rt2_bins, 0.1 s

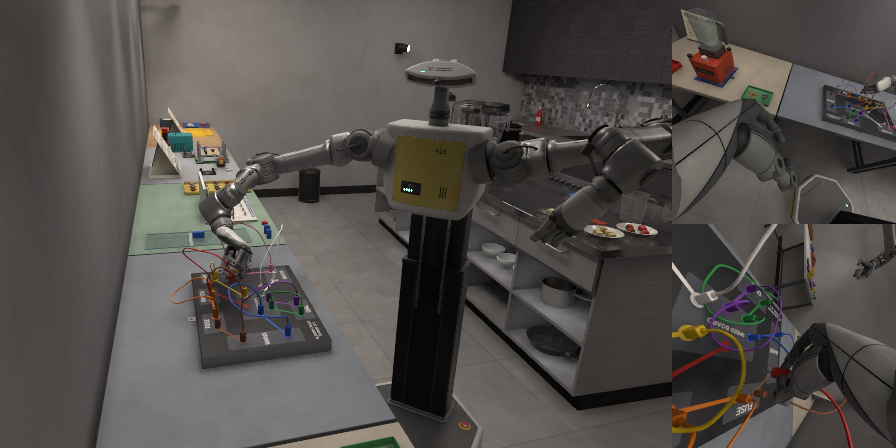R 584 -405 141, 62 13 -77, -17 98 3, 0, tips 18 39 122, 19 62 123, 7 48 68, -11 46 60. L 466 372 401, -43 -54 -73, -90 30 31, 15, tips 16 -29 122, 18 -73 123, 6 -47 80, -11 -44 71. Base. Camera 1626 446 759, -85 -43 -32, -46 89 4

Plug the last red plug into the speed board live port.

0 118 131 124 132 116 147 255 128 128 128 128 128 128 128 128 128 128 128 128 128 128 128 128 128 128 219 128 128 128 128 128 128 128 128 128 128 128 128 128 128 128
